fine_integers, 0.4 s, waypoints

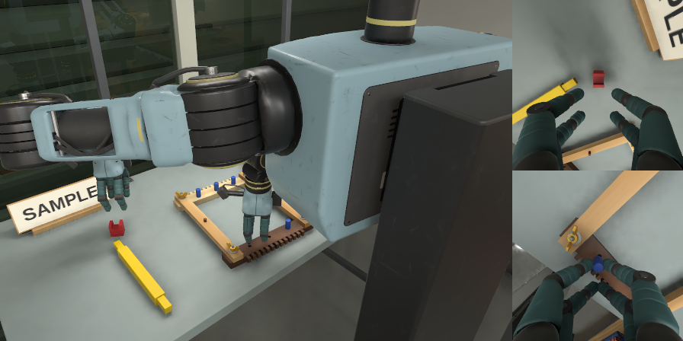R 297 54 58, 0 1 -100, 81 -59 0, 9, tips 19 -12 131, 19 14 131, -19 7 130, -19 -6 131. L 530 318 109, 0 0 -100, 93 -36 1, 36, tips 19 26 131, 19 -26 131, -19 -26 131, -19 26 131. Base. Camera -305 405 641, 75 -43 -50, -50 -87 1
29707,5394,5787,-27890,-14261,-115,907,1867,-1176,13095,1857,1351,13139,-1857,661,13029,-1857,-554,13071,52951,31789,10877,25817,17788,14,3642,1890,2646,13063,1857,-2616,13078,-1857,-2620,13111,-1857,2632,13072,0,0,0

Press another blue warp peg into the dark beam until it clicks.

29790,5141,5422,-28023,-14330,-181,0,1868,-626,12873,1857,263,12741,-1857,42,12730,-1857,81,12763,52951,31769,10887,25814,17786,11,3639,1892,2652,13059,1857,-2598,13080,-1857,-2594,13109,-1857,2642,13065,11,10,2
